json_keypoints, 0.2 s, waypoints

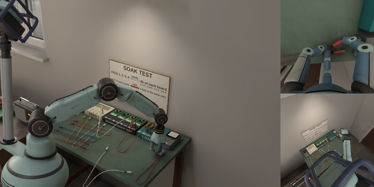R 450 -420 20, -1 -1 -100, 80 -60 0, 31, tips 0 -9 147, 46 26 146, -8 5 147. Base. Camera -795 -1133 1131, 74 51 -45, 58 -81 3
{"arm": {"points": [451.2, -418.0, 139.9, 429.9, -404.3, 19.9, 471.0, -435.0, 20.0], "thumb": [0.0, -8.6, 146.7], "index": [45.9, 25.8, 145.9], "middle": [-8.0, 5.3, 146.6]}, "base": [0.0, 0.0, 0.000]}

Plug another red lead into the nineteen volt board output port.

{"arm": {"points": [451.7, -417.9, 139.4, 431.2, -405.2, 19.4, 470.0, -434.1, 19.5], "thumb": [0.0, -6.4, 145.1], "index": [46.9, 28.8, 144.9], "middle": [-5.3, 3.0, 145.2]}, "base": [0.1, 0.0, 0.000]}
